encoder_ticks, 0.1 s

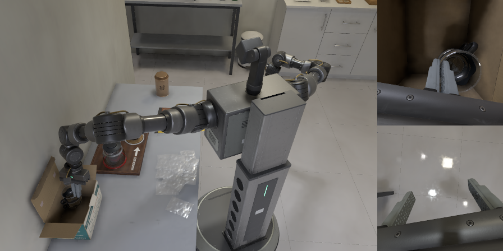R joints 64 62 -68 103 -77 -35 -49, 551 -474 3, 41 -19 -89, -17 -98 13, 96. L joints 34 119 -75 92 -62 11 38, 76 789 85, -22 14 -97, 55 83 0, 4. Torso joints 607. Base. Camera -802 650 1175, 68 -29 -67, -38 -92 1
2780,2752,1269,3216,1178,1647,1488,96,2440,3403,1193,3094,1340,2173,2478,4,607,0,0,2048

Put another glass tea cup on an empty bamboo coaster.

2779,2754,1269,3216,1180,1648,1486,96,2434,3428,1215,3108,1323,2185,2475,0,607,0,0,2048
